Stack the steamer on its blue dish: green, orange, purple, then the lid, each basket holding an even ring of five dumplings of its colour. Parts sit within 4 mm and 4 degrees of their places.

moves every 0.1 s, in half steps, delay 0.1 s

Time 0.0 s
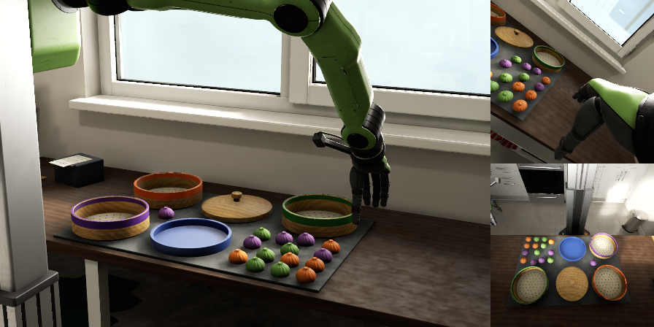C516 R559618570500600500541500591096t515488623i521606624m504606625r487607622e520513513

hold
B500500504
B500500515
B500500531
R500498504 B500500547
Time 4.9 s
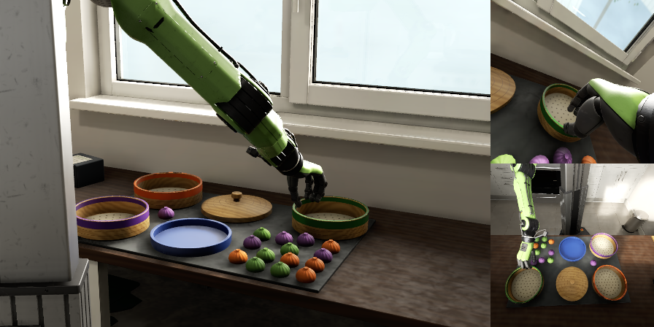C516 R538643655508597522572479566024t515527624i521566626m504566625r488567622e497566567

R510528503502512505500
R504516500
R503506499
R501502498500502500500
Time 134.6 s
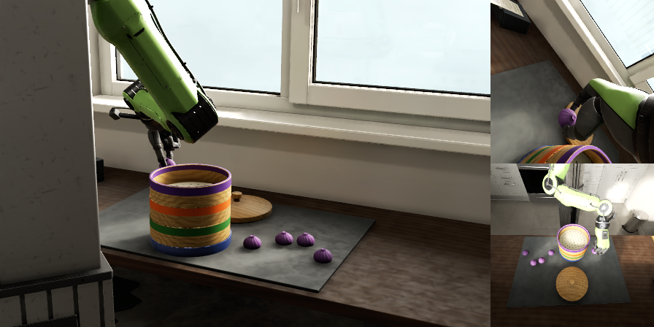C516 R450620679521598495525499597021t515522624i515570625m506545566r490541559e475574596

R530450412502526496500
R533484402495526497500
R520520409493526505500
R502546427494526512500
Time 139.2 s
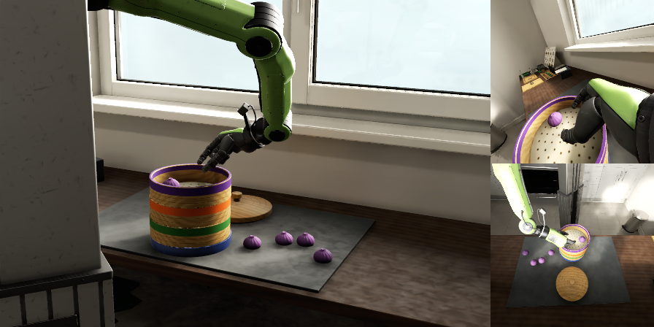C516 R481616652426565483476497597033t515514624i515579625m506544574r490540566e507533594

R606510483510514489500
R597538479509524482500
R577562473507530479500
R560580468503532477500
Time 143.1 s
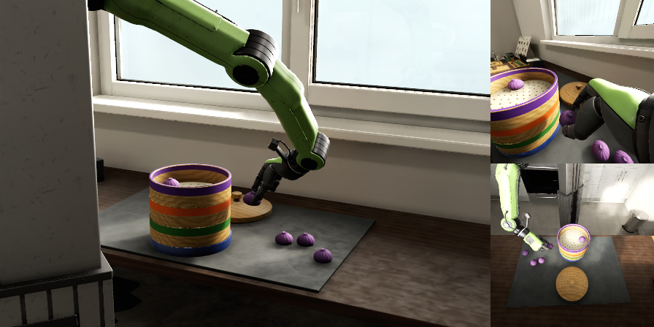C516 R505630642441581502489490599020t515522624i515570625m506544566r490541559e504542585

R474418516501464516500
R454432514501464516500
R434448510502466517500
R413472502506468514500
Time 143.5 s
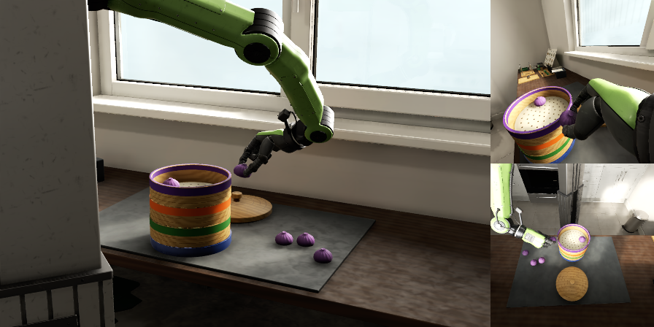C516 R496615645434574486466486593020t515522624i515570625m506544566r490541559e507534593

R397494494508472511500
R390508485508478506500
R390516481510482503500
R389522478512486495500
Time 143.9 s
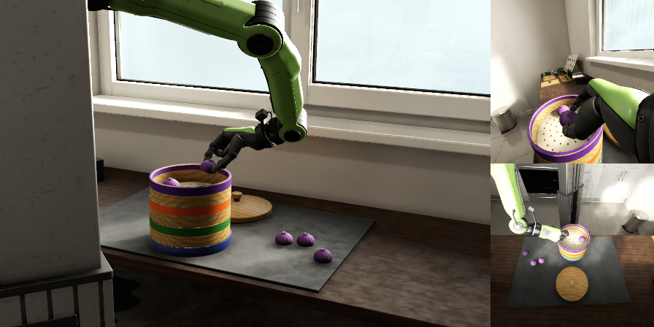C516 R475616642433571479452479585019t515523624i515569625m506544566r490541559e507531593

R395528477511488488500
R424534481510496481500t500506499i501494499
R456540488509504475500
R481540493508508477500
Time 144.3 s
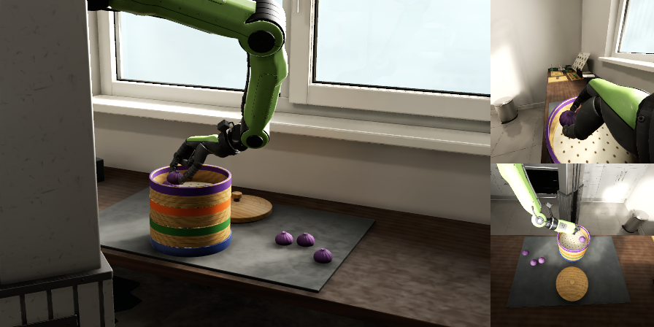C516 R459623638443581483446479582019t515523624i515569625m506544566r490541559e508531590

R493534496506510480500
R497526496505508487500
R498518499503506490500
R498512499501504494500
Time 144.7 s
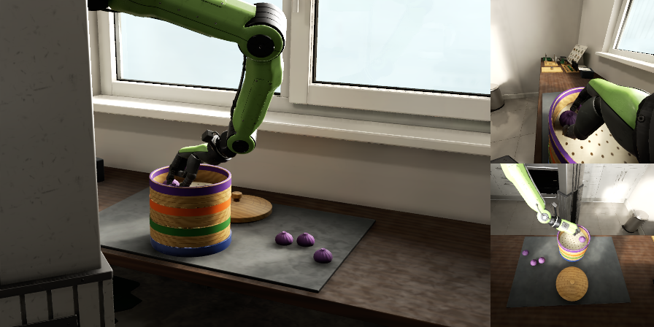C516 R458629638452587489449482584019t515523624i515569625m506544566r490541559e508533587

Rt500505499i500496499
R500504500501502498500t500502500i500499500
Rt500499500i500501500
Rt500497500i500502500
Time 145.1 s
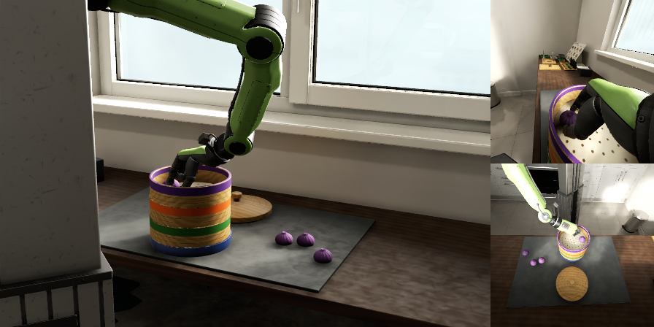C516 R458630638453588490450483585020t515523624i515570625m506544566r490541559e507533586

Rt500496500i500503500
Rt500495500i500504500
Rt500496500i500505500m500500504r500499503
R500498500i500504500m500500506r500499505
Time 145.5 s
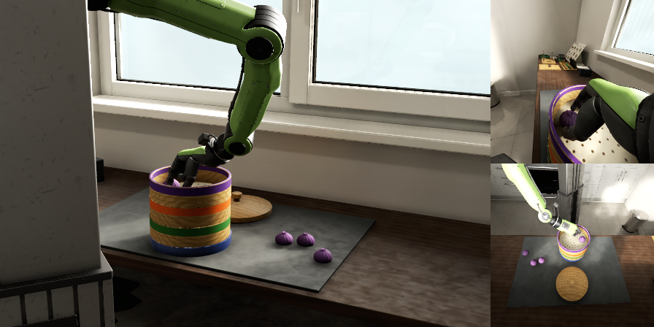C516 R458630638453588490450483585027t515518624i515574625m506543567r490541560e507533586

Rm500500506r500499505
Rm500500504
Ri500501500r500500502
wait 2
R500490500497496505500
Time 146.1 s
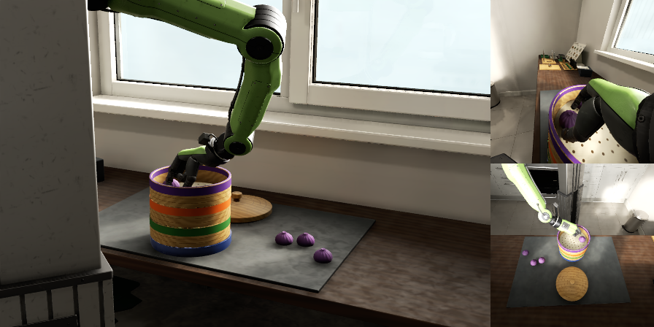C516 R458630638453588490450483585029t515516624i515577625m506543574r490540566e507533586

R504480502496494512500
R516466508492492520500
R531456514488492528500t500498500i500502500
R561452518485496528500
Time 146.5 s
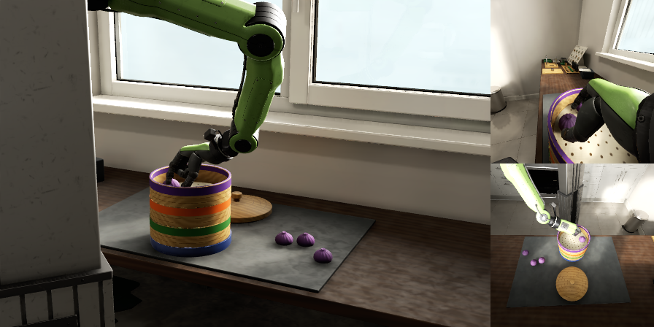C516 R460625639445582484448481583029t515516624i515577625m506543574r490540566e508531591

R587456519485504524500m500500501
R604466516487510516500
R607476511490514506500
R606492508495516493500
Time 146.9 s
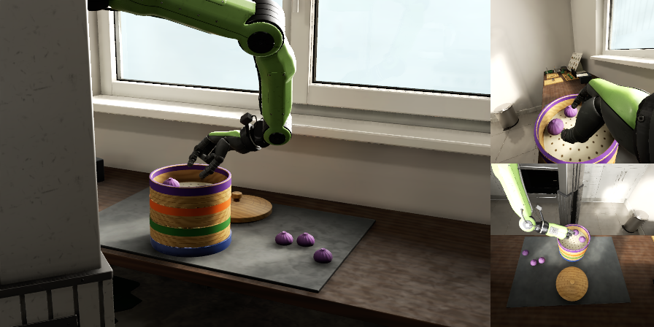C516 R477616642433571479453482587032t515515624i515579625m506543574r490540566e507531593

R605506507496518482500
R597520504499518472500
R588530501499518468500
R577538500501516464500
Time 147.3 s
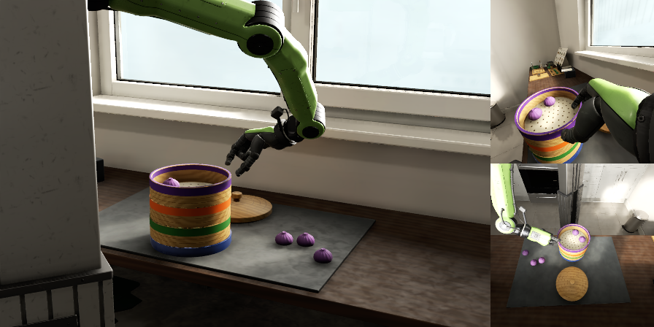C516 R499618644441580485463490592032t515515624i515579625m506543575r490540566e507531593

R570542500501516464500
R564544499502516465500
R559546499503516463500
R555548499505516464500
